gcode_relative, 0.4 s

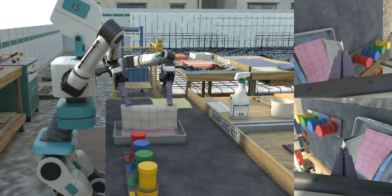R 291 -249 178, 26 -64 -73, 6 76 -65, 2. L 486 -265 176, -7 -63 -77, -6 -77 64, 2. Base. Camera 180 -1650 558, 14 96 -24, 99 -14 0

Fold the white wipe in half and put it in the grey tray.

T1 G91 G1 X-1.0 Y-14.0 Z-14.8 A-2.3 B0.6 C-0.3 S0.0
T2 G91 G1 X-1.8 Y-15.3 Z-16.0 A-2.9 B0.1 C0.1 S5.0
